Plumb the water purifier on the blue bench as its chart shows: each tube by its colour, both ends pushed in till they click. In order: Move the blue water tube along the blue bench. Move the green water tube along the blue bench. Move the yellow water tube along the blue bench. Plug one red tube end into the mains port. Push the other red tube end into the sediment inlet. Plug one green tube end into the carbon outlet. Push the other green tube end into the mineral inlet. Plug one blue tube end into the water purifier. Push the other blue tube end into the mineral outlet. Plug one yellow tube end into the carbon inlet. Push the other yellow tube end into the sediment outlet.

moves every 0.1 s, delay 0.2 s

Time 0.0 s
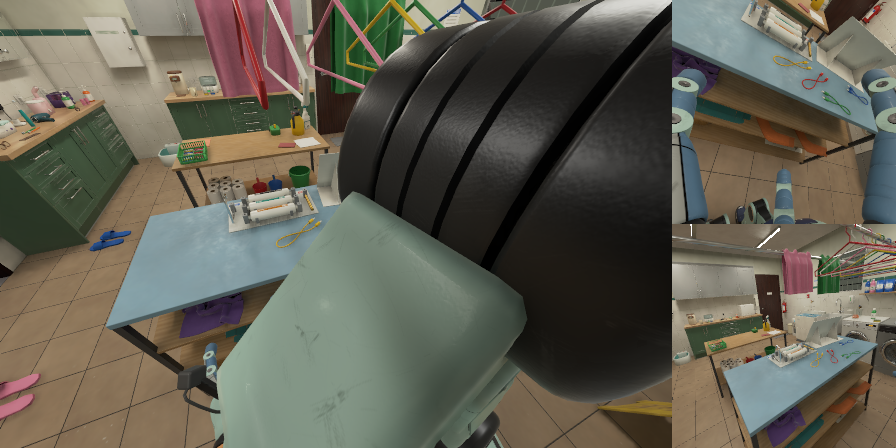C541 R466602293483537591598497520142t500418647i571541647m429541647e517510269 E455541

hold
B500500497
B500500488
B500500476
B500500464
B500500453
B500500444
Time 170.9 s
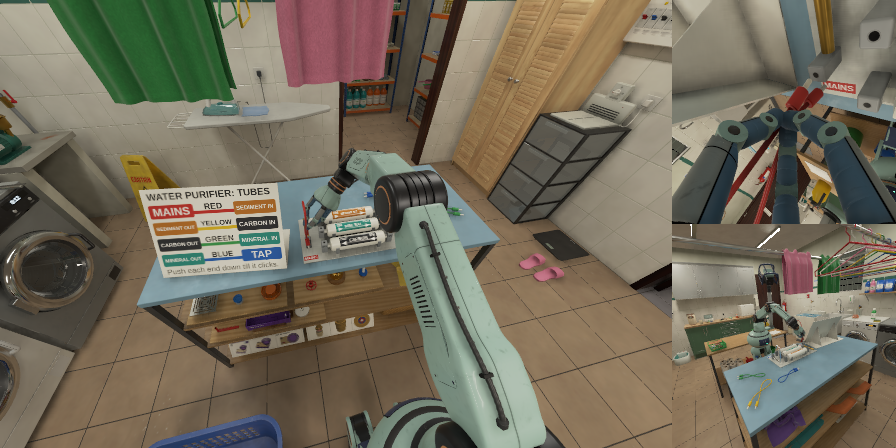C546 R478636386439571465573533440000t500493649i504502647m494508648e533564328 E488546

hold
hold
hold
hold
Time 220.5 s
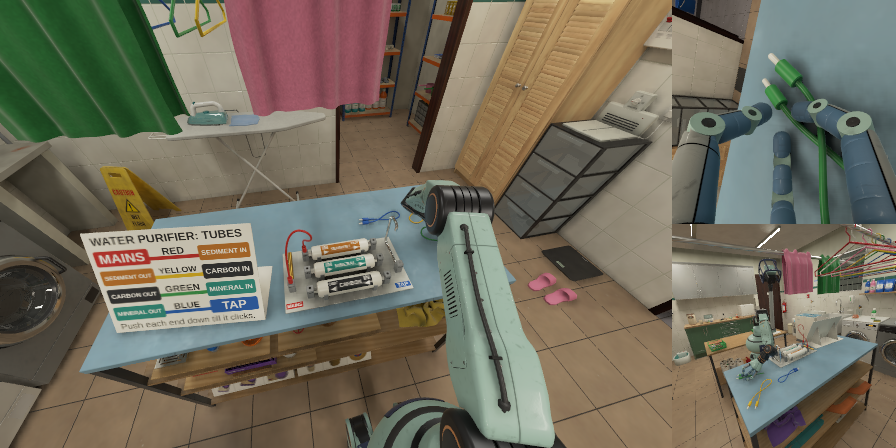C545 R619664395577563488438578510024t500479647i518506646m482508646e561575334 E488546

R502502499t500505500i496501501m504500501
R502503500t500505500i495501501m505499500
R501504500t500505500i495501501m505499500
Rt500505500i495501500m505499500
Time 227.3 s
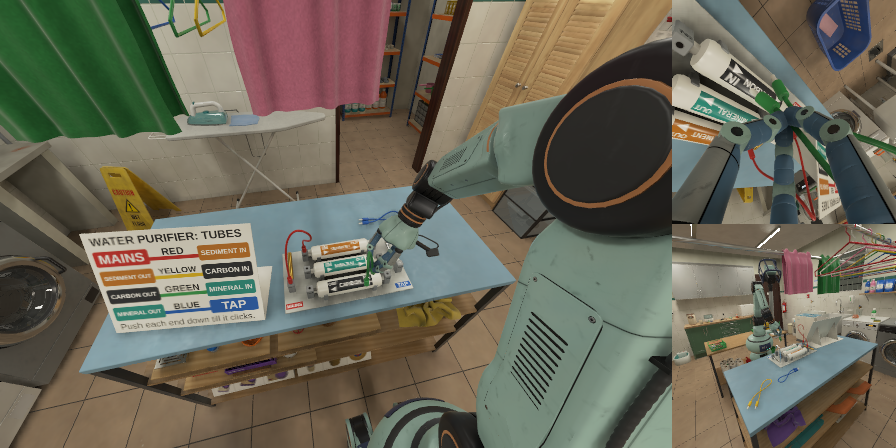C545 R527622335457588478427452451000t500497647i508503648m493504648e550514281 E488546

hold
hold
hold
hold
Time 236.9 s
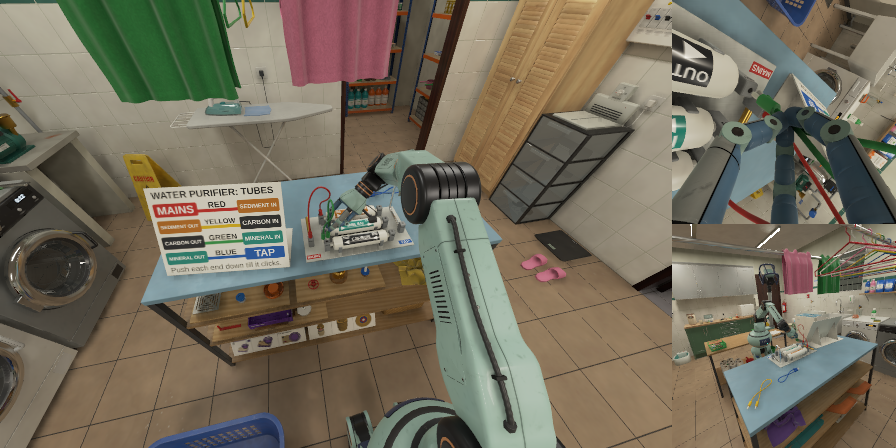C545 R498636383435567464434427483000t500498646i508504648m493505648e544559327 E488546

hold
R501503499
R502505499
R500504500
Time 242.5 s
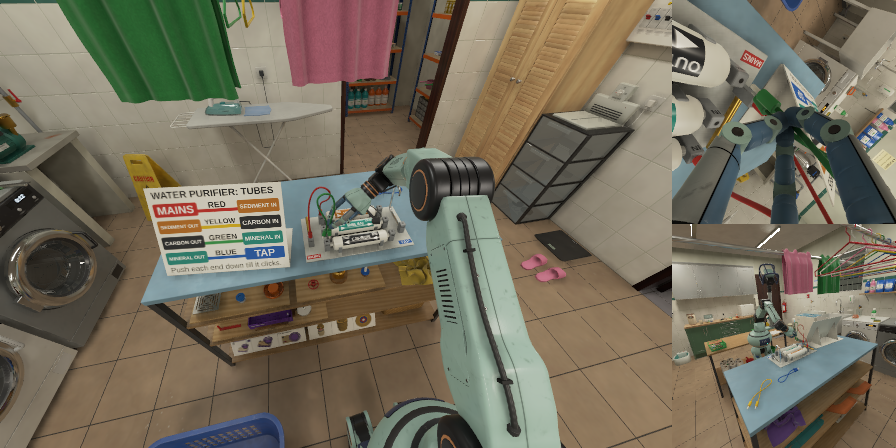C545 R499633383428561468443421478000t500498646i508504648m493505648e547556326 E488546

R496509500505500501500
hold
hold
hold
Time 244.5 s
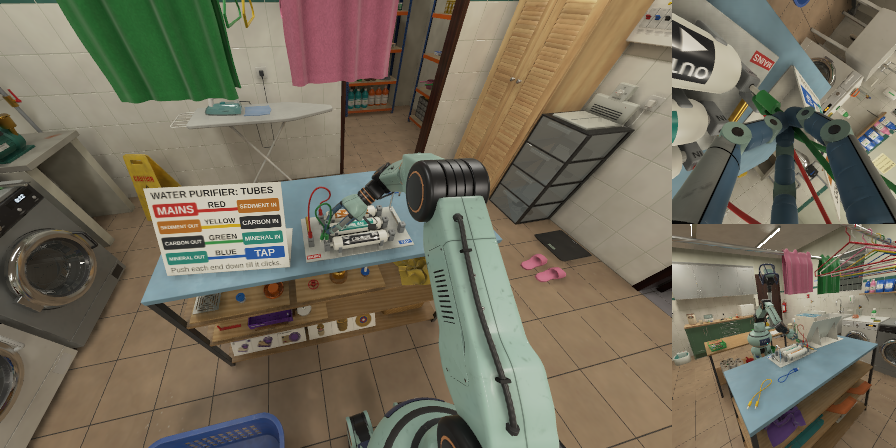C545 R496639383427562471444422473000t500498646i508504648m493505648e545557326 E488546

R500504500499500500500
R503504501498500500500
R503503501
hold
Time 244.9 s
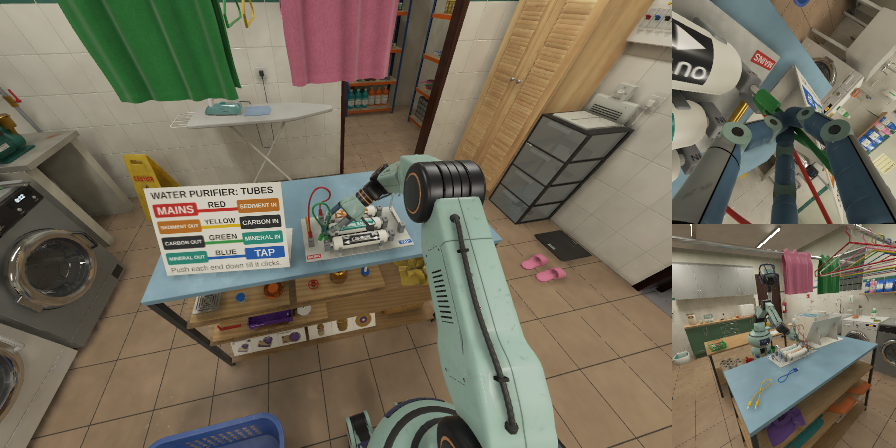C545 R495640384427562471444422474000t500498646i508504649m493505648e545559327 E488546

hold
hold
R500506500
R500509500
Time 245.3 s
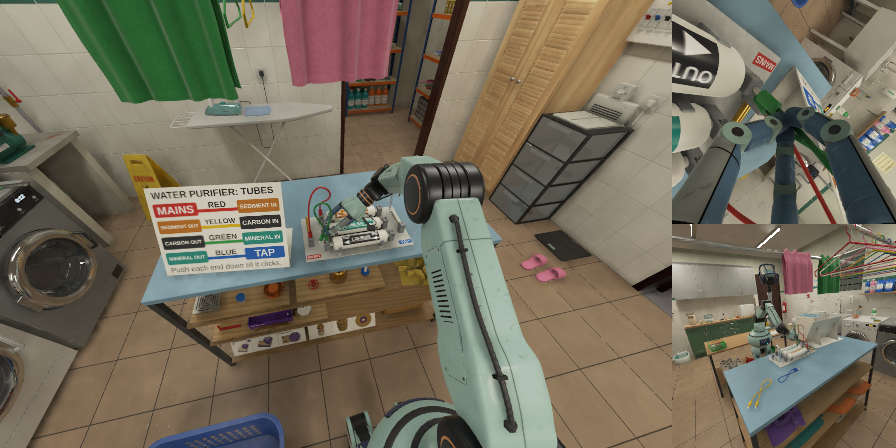C545 R496641384427562470444421474000t500498646i508504649m493505648e545559327 E488546

R500510500
R500511500
R499512500
R499513500499500499500t500515491
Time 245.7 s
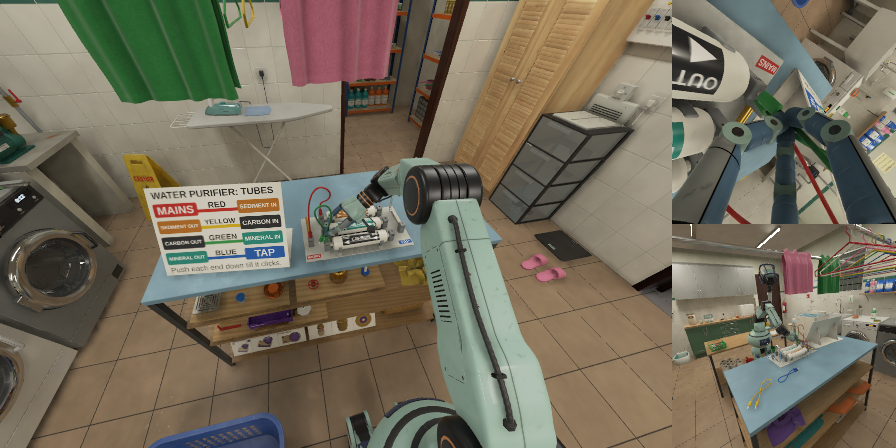C545 R496643384427562470444421474000t500499646i508505649m494506648e545561328 E488546

R498514499
R497515499
R497512499
hold
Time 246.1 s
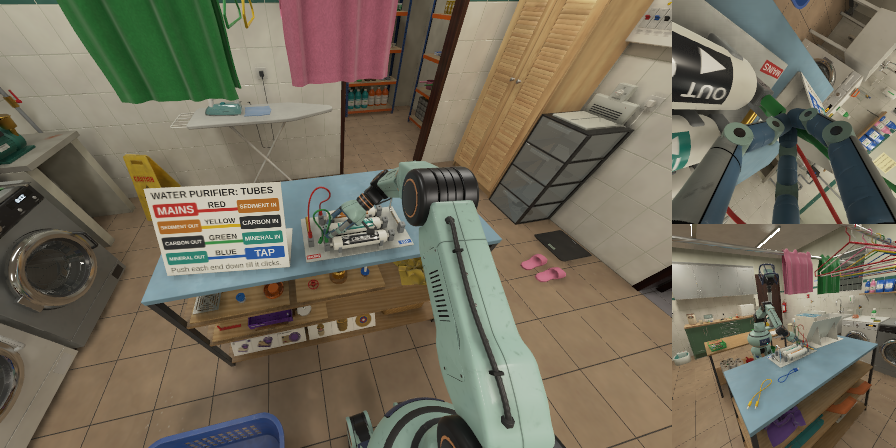C545 R496646384427561470444421475000t500501645i508508649m495510648e545563330 E488546

Rt500512493
hold
hold
R497509500
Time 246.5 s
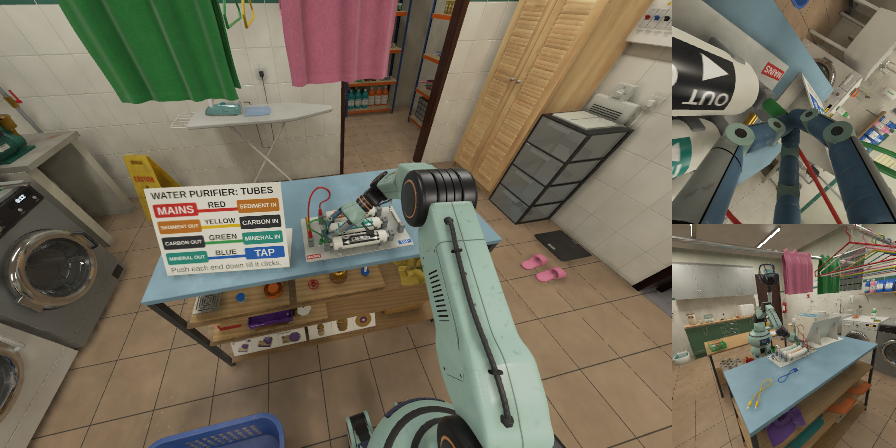C545 R496646384427561470444421475001t500502645i508508649m495511648e545563330 E488546

hold
hold
hold
hold
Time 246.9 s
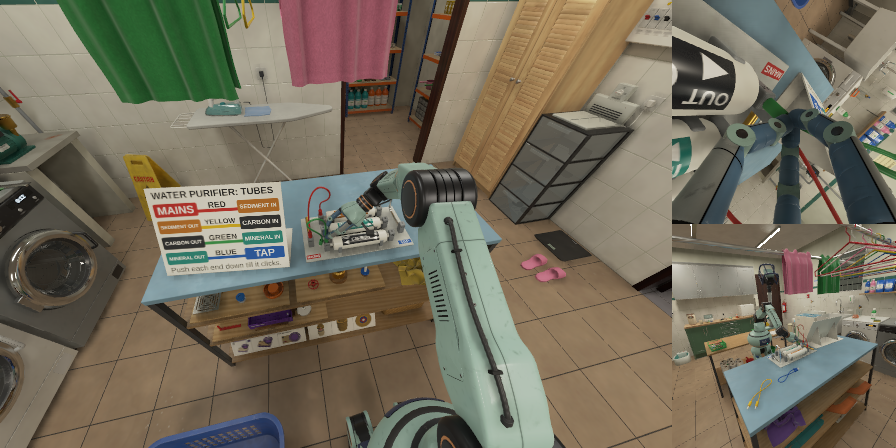C545 R496646384427561470444421475001t500502645i508508649m495511648e545563330 E488546

hold
hold
hold
hold
hold
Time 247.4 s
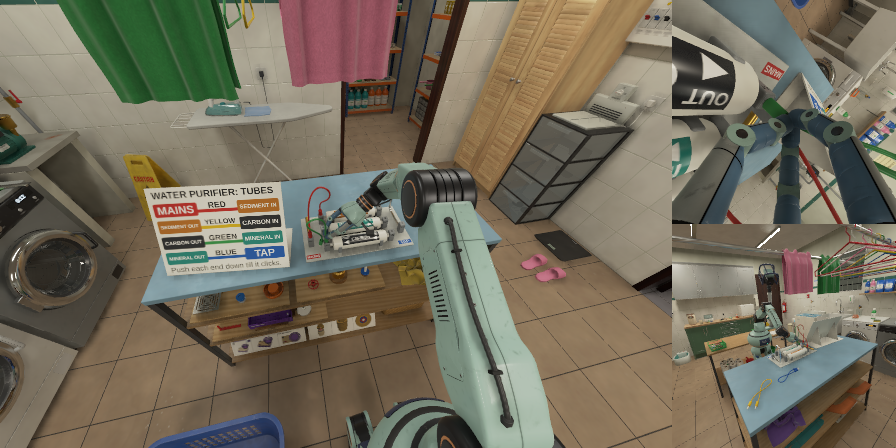C545 R496646384427561470444421475001t500502645i508508649m495511648e545563330 E488546

hold
R498504500t500510493i478483484m520480485
R499499500t500508495i481485487m517482488
R500495500t500506496i483487489m515483489
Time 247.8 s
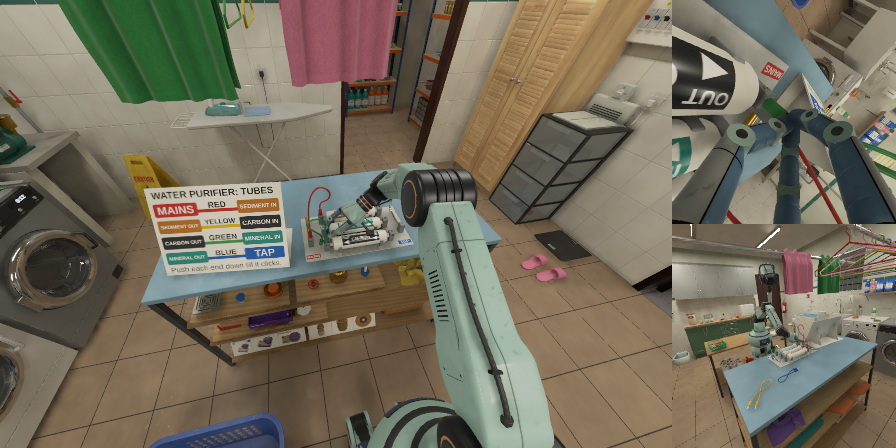C545 R496646384427561470444421475001t500502645i508508649m495511648e545563330 E488546

R500494500t500506497i484489490m514485491
R500496499t500506496i485490491m513487491
R500498499t500507497i485492492m513488492
Rt500507496i486493492m512489492
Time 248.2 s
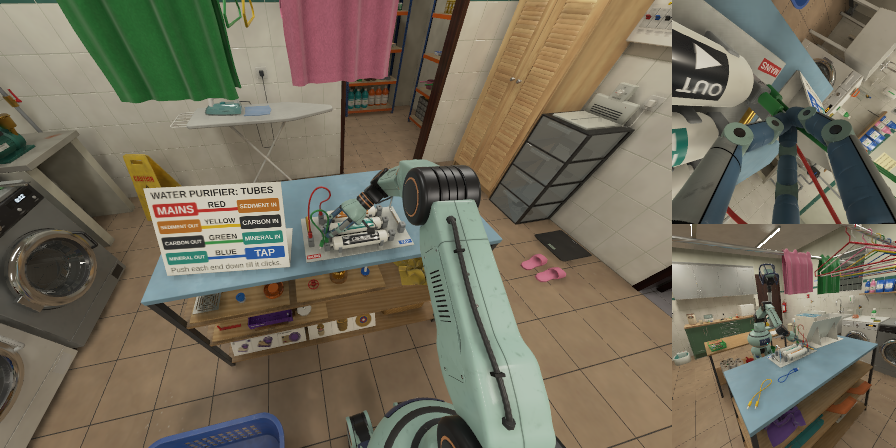C546 R496643384427562470443421475000t500499646i509504649m494507649e545560328 E488546

Rm512490492
Rt500507496
Ri487494493m512491493
hold
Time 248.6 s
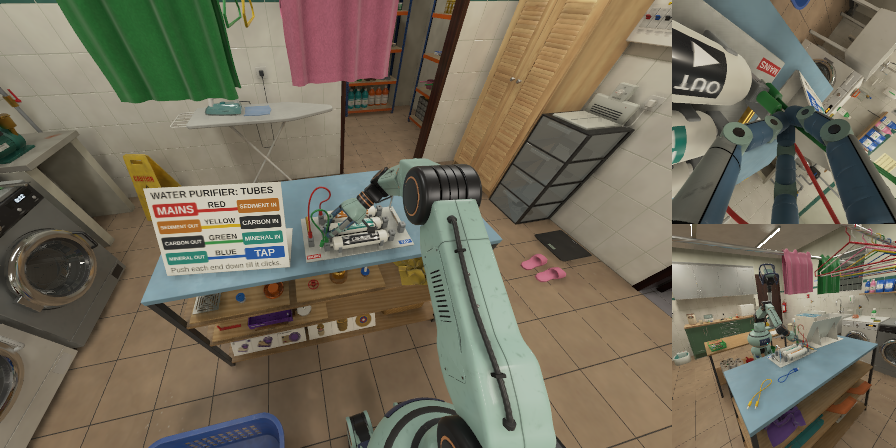C546 R496643383427562470443421475000t500498647i509504649m493506649e545560328 E488546

hold
hold
Rt500507497m511491493
hold
hold
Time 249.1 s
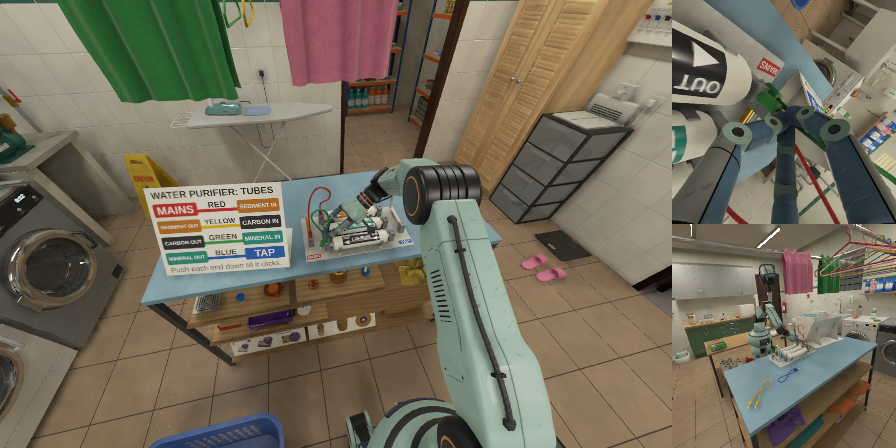C546 R496643383428562470443422475000t500497647i509504649m493506649e545560328 E488546

hold
hold
hold
hold
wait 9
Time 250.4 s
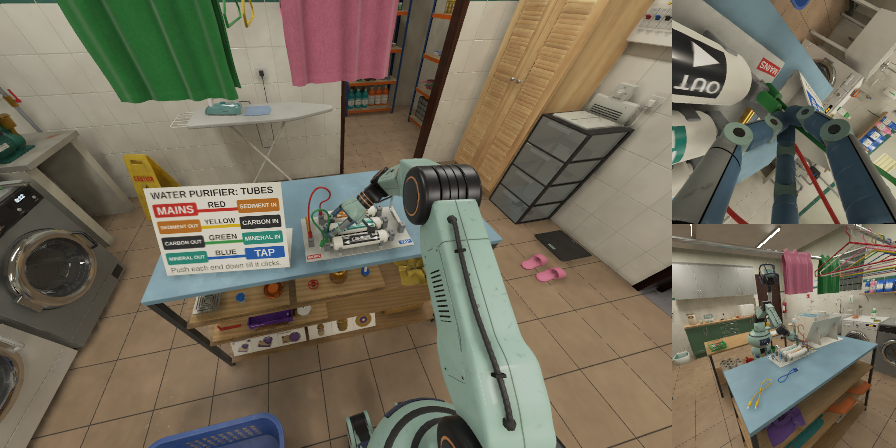C546 R496643383427562470443421475000t500498647i509504649m493506649e545560328 E488546

hold
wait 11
Rt500501498i492497495m507494495
R500500500t500490500i501502497m497500497
Rt500483500i508506497m490504497
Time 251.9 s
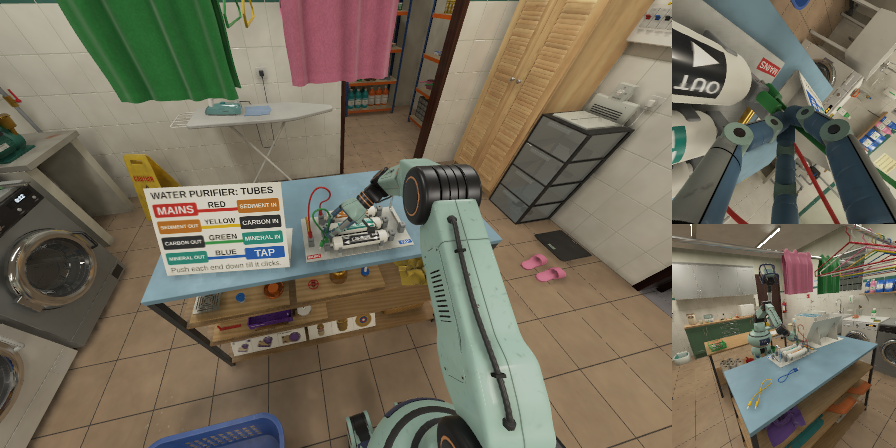C546 R496643383427562470443421475000t500498647i509503649m493506649e545560328 E488546

Rt500484500i509508498m489505498
Rt500489500m490505500
Rm495503501
Ri501501500
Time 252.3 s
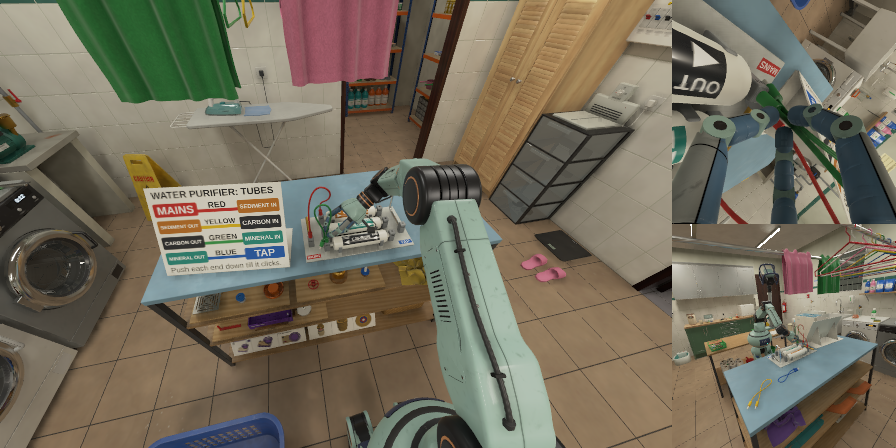C545 R496643383427562470443421475020t500482647i516509646m485509646e545560328 E488546

hold
R501500500
R502500501
R503499502
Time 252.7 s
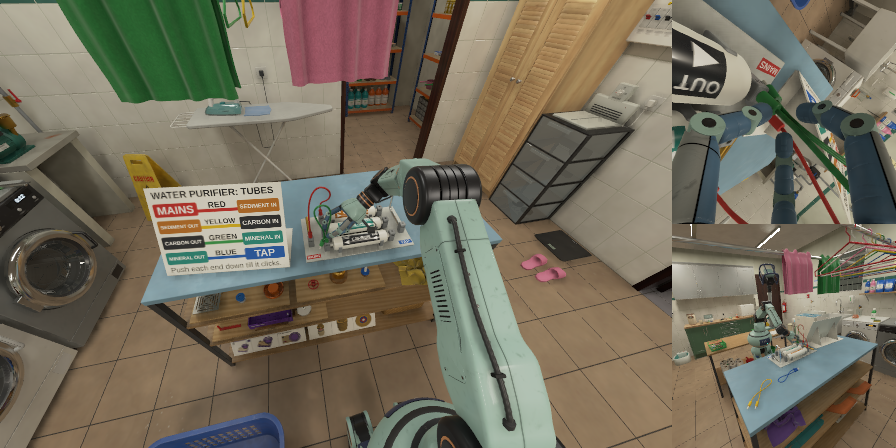C545 R496643383427562470443421475027t500479647i518511646m481511647e545560328 E488546

R506498503
R513495506
R521492511
R526488519
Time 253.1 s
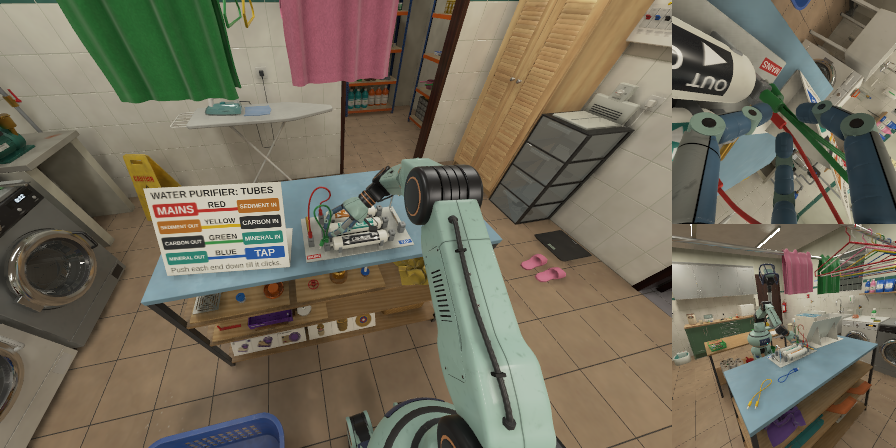C545 R500642385428562470443422475027t500479647i518511646m481511647e547561328 E488546

R526486524
R517490517
R506496506
hold
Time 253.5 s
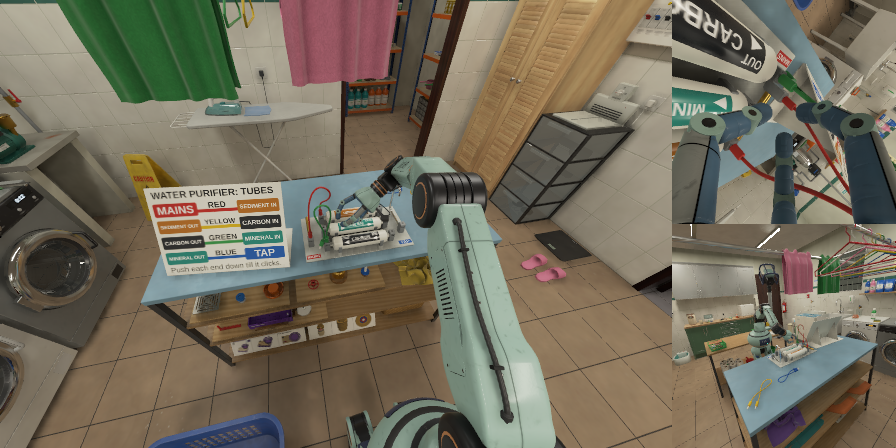C546 R509637393428562470443422475027t500479647i518511646m481511647e552567331 E488546

hold
hold
hold
R503501499502504493500t500489500i509505500m491505500
R506501498504507486500t500478500i519511500m481511500
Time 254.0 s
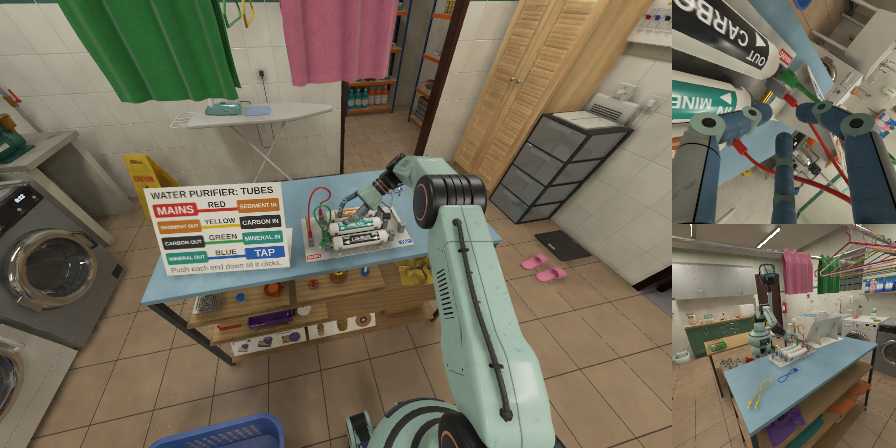C546 R510637393428562470443422475027t500479647i518511646m481511647e552567331 E488546

R507500496505508483500
R507501496504508483500
R506501497505508483500
R505501497506508483500
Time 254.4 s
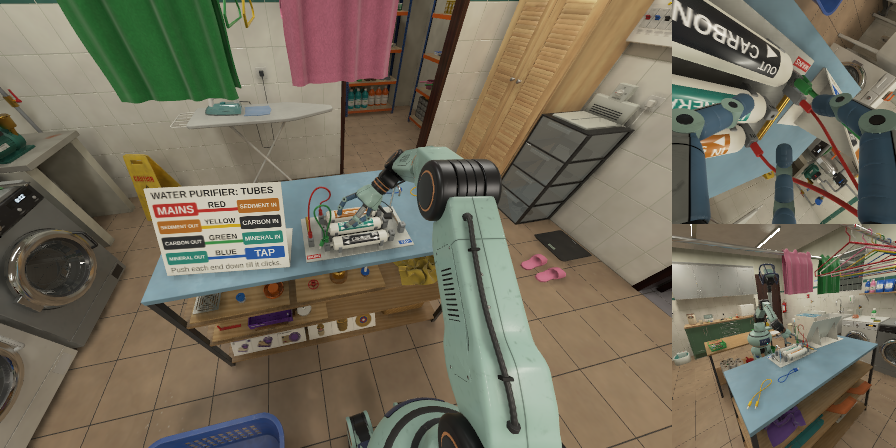C545 R513638392440578482425438479067t500458647i535521647m464521647e550554325 E488546

R506501495506508483500
R506502493507508483500
R507502493509507484500
R506502491510505484500
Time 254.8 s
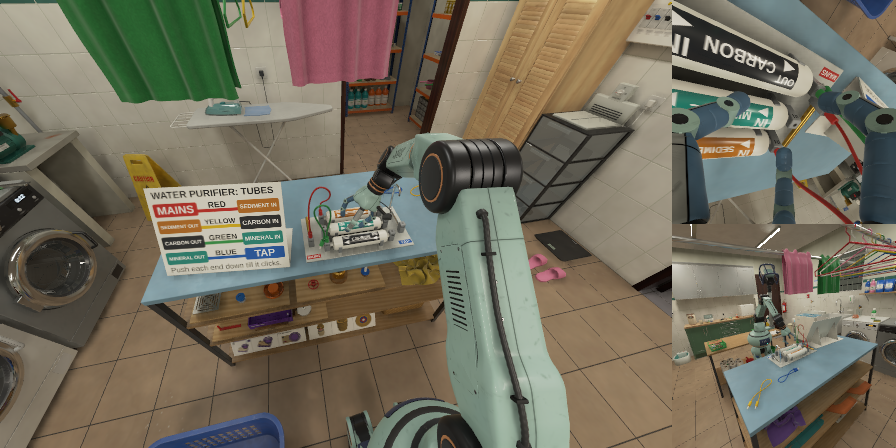C545 R516639391460592496410460485071t500457647i537522646m462522647e545542317 E488546

R506504490510504484500
R505505488511504484500
R504505485513503485500
R502506481514500487500
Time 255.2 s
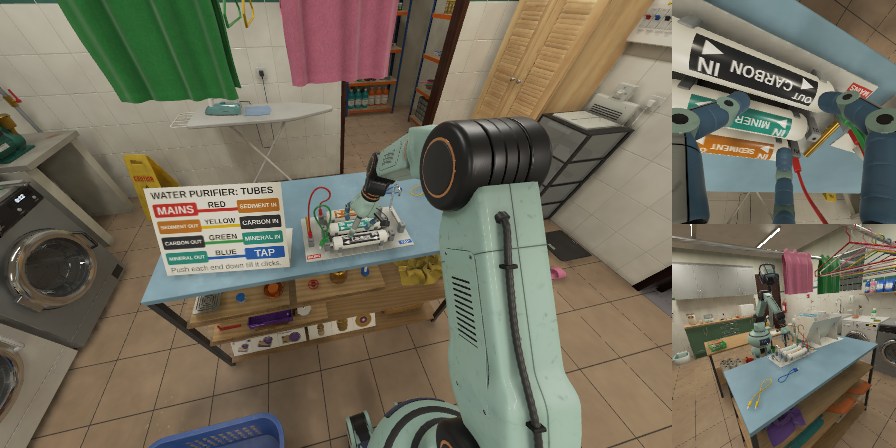C545 R519641387482598513402484488071t500457647i537522646m462522647e541533307 E488546

R499508475515497489500
R496510471515495490500
R488511470511492492500
R481512470507490493500
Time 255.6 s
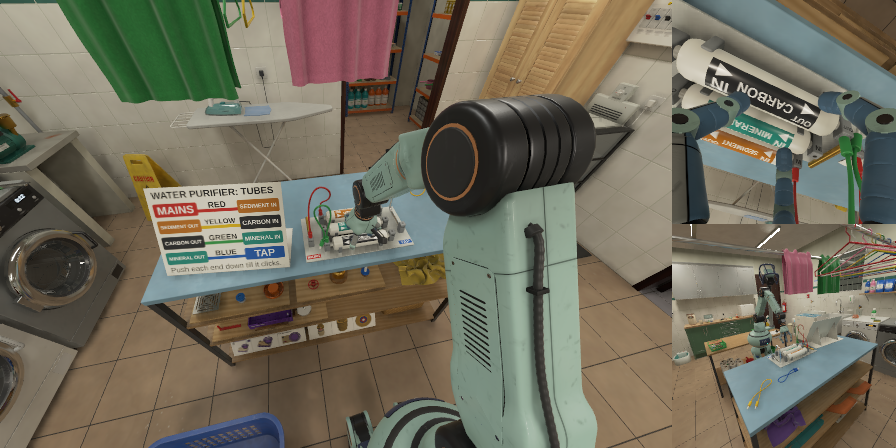C545 R520645377499594535401505484071t500457647i537522646m462522647e537525297 E488546

R478512473505489492500
R476512479505489489500
R476511487506490487500
R477510495508491486500
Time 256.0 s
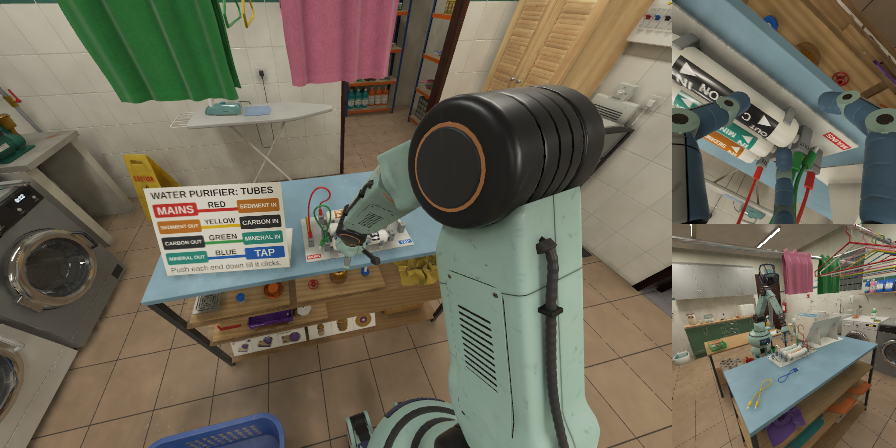C545 R510650366505590544407520469071t500457647i537522646m462522647e530524293 E488546

R479507500510492486500
R481506502512493486500
R486505502510495489500
R493503502506498495500
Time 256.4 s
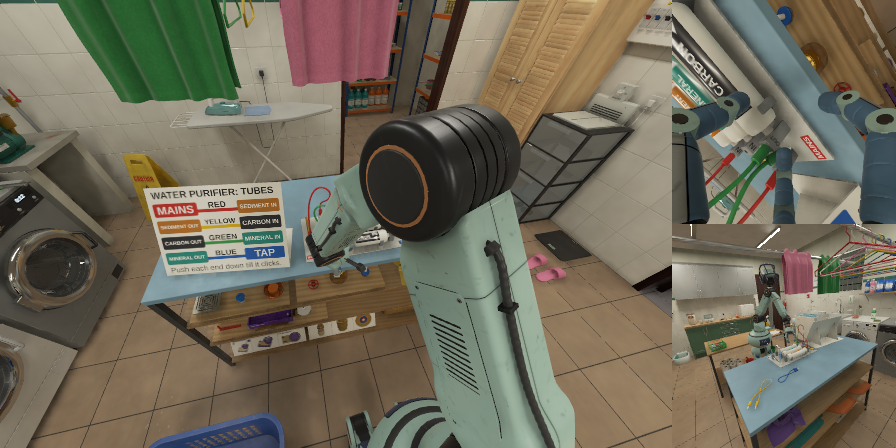C546 R501653366517580557418543463071t500457647i537522646m462522647e519529295 E488546

hold
R501500500500500500500
hold
hold
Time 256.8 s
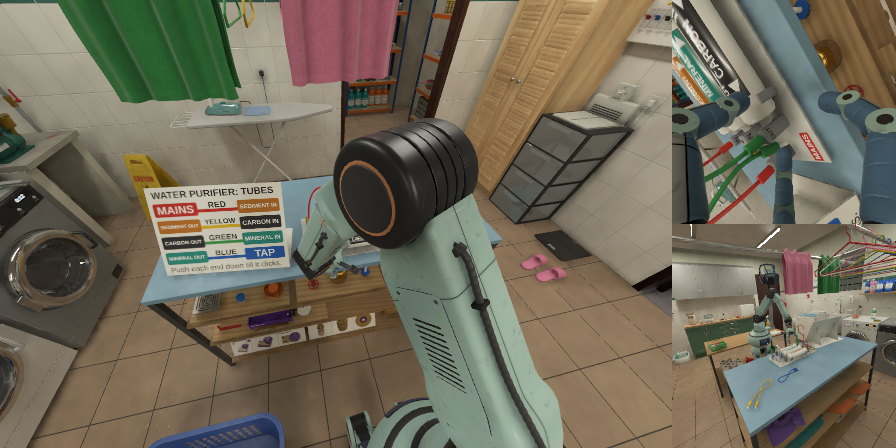C546 R500653366519577561421549464071t500457647i537522646m462522647e516531295 E488546

R497501506
R494501512500500499500
R494501513
R496501512
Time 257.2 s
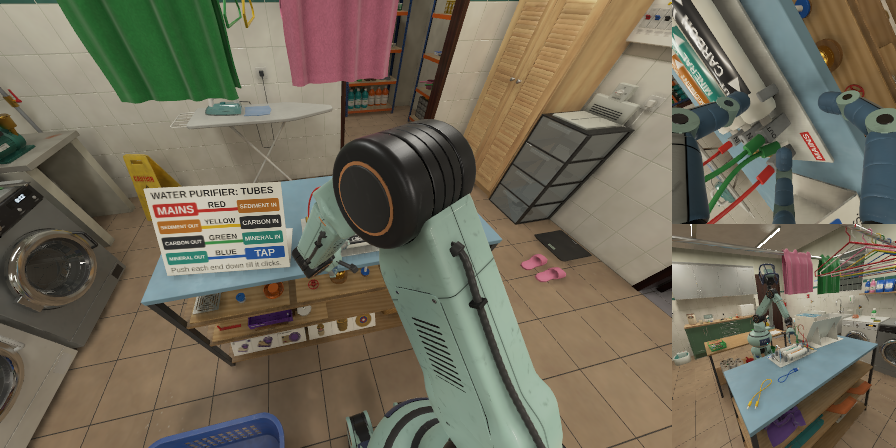C545 R498654369520577561421549464071t500457647i537522646m462522647e516532297 E488546

R497501511
R497500511
R497500510
R498499510
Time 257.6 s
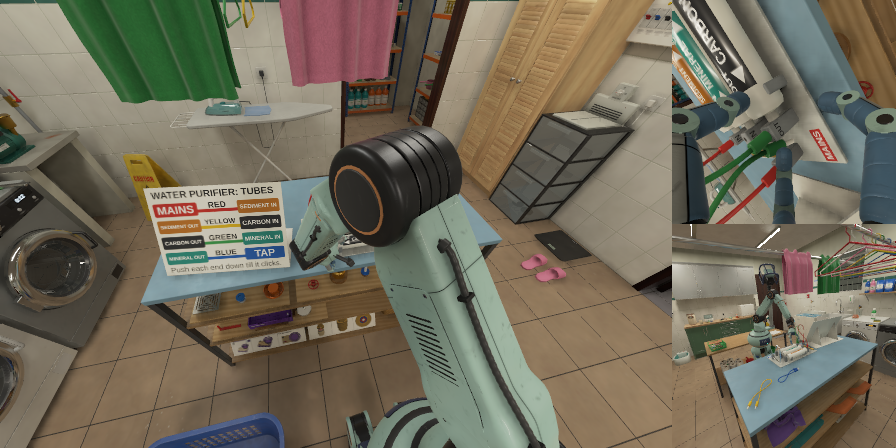C545 R497654374520577561421550464071t500457647i537522646m462522647e515534299 E488546

R499499509
R500499509
R501499509
R502499509
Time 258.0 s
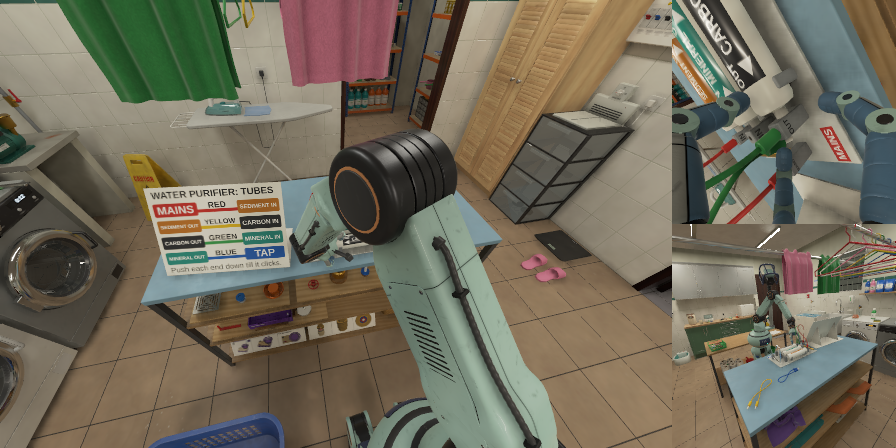C545 R496654378520577561421550464071t500457647i537522646m462522647e515535300 E488546

R503499508
R505499507
R506499506
R507498505
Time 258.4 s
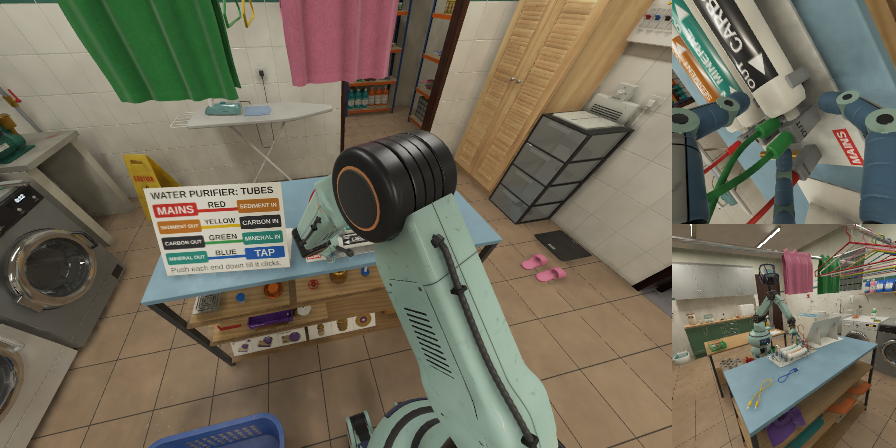C545 R498653382520577561421550464071t500457647i537522646m462522647e516536302 E488546

hold
hold
hold
hold
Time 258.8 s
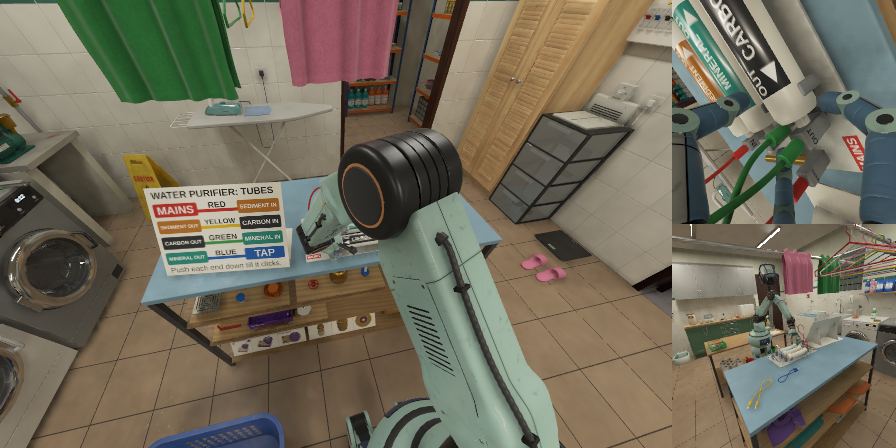C545 R500653383520576561421550464071t500457647i537522646m462522647e517536302 E488546

hold
hold
hold
R495500495
R491500489
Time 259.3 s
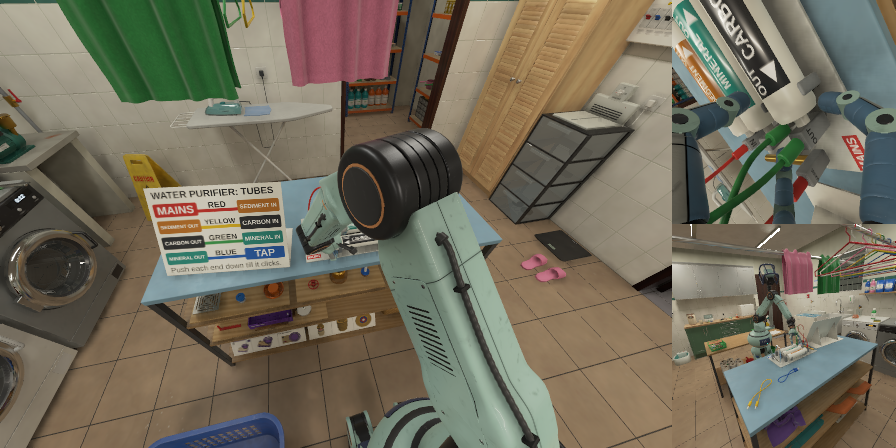C545 R500653383520576561421550464071t500457647i537522646m462522647e517536302 E488546

R493500484
R498500481
R504499475
R508499472
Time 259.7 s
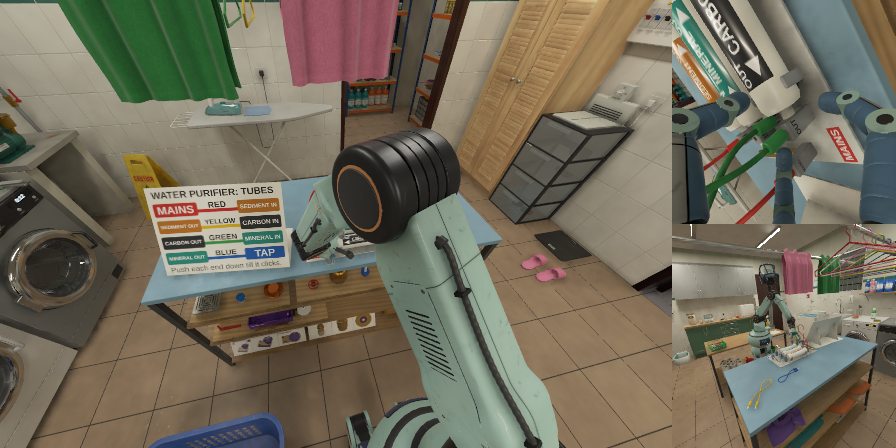C545 R497653376520576561421550464071t500457647i537522646m462522647e516534299 E488546

R505499482
R502501493
hold
hold
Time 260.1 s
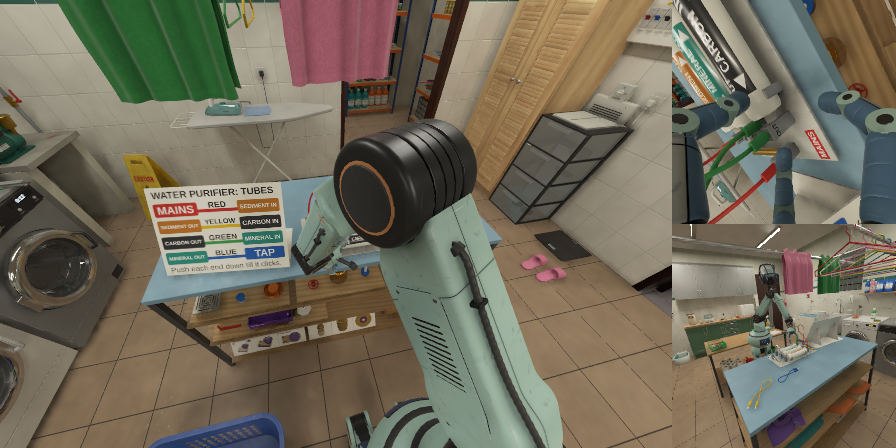C545 R499652369520576562421550464071t500457647i537522646m462522647e516531296 E488546

R507499495496502504500t500506500i495497500m505497500
R514497490492504509500t500512500i490494500m511494500
R519495491490506513500t500512500i490494500m511494500
R521494497489507514500t500513500i490494500m511493500
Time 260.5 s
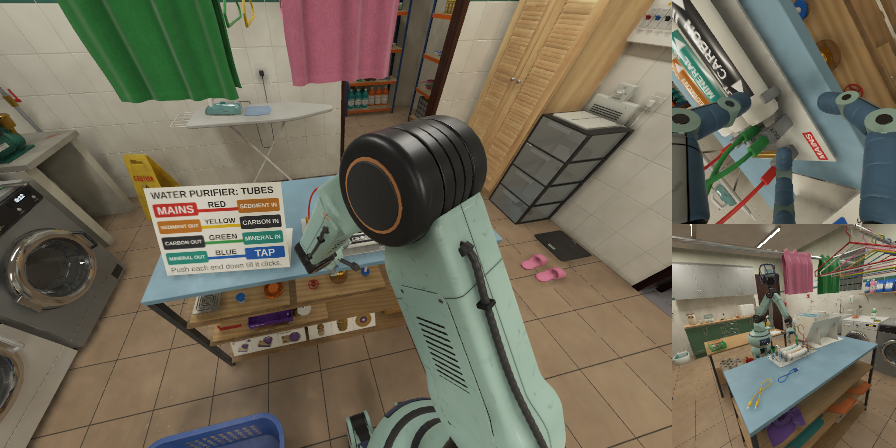C545 R502652366517581557417542464061t500462647i534520647m466520647e520528295 E488546

R522492504490508514500t500512500i490494500m511493500
R524490511492510514500t500506500i491495500m505497500
R524488519494511512500t500505500i496497500m506497500
R523488526494512509500t500501500i499500500m502499499
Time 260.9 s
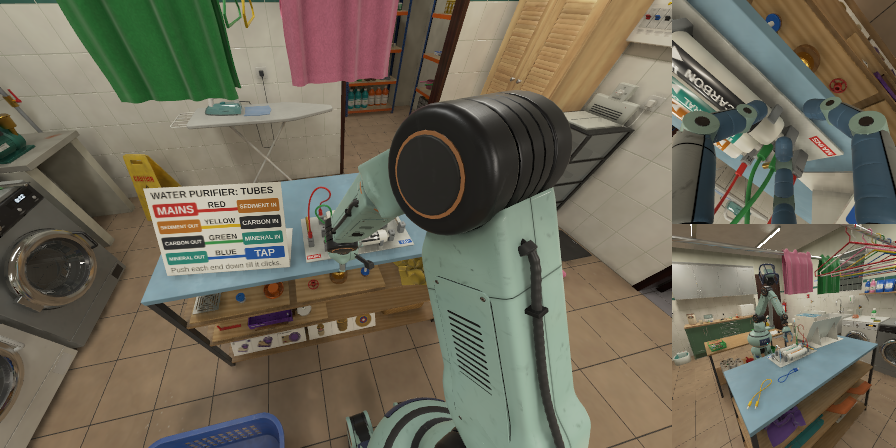C545 R511649367504590543406519470033t500477647i522513647m479512647e531524293 E488546

R520488529492511507500t500505498i496498498m507496497
R514489531488509508500t500501500i499500500m501499500
R507490529486506510500i498499500
R500491525485503511500m499501501
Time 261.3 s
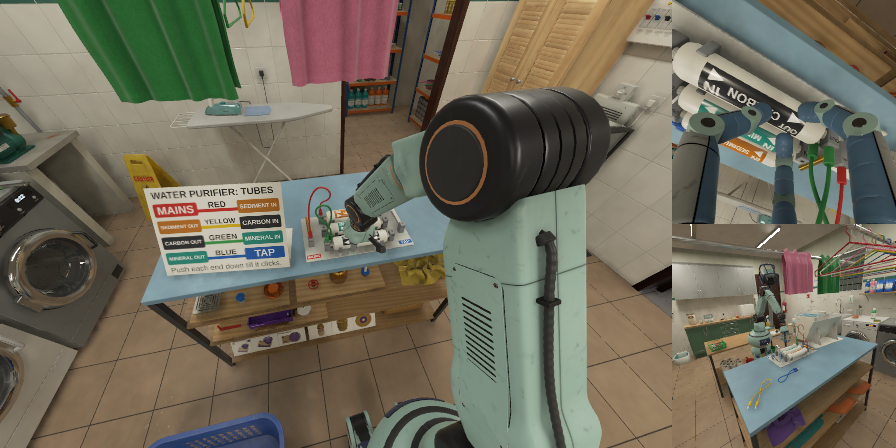C545 R520644379498595531401503484025t500480646i518511646m483510646e537525298 E488546

R497493520486501513500
R496495516487498514500
R495495513489496515500
R494496511490495516500
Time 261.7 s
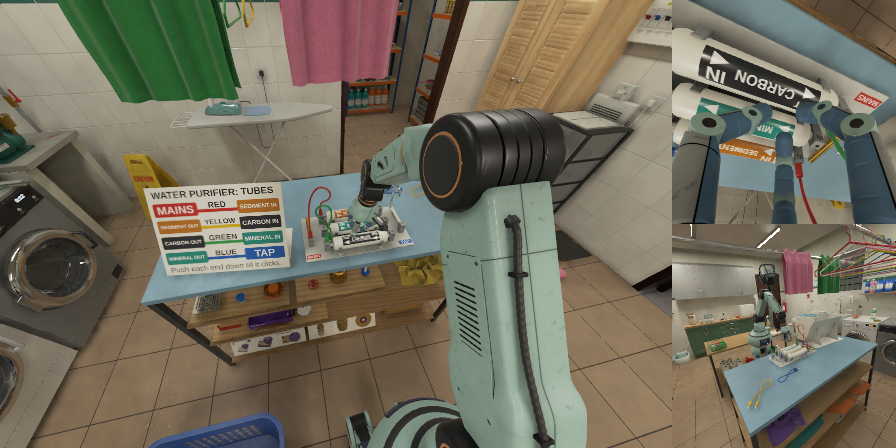C545 R519640387480598510403482487026t500479647i518511646m482511647e541533308 E488546

R494497509490494516500
R494498507491494516500
R492500506493491514500
R490503505496486511500
